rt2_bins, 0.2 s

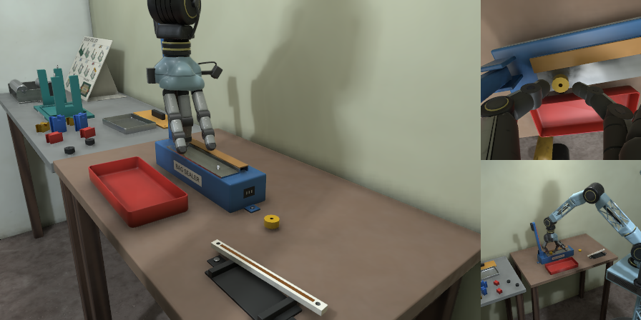R 755 198 100, -1 0 -100, -51 -86 0, 33, tips 0 -28 176, 30 125 157, 0 28 178, -30 125 157. Camera 171 -388 355, 76 54 -36, 58 -81 1

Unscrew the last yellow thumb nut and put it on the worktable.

0 128 128 128 129 128 54 206 128 131 128 128 128 128 128 126 128 128 128 128
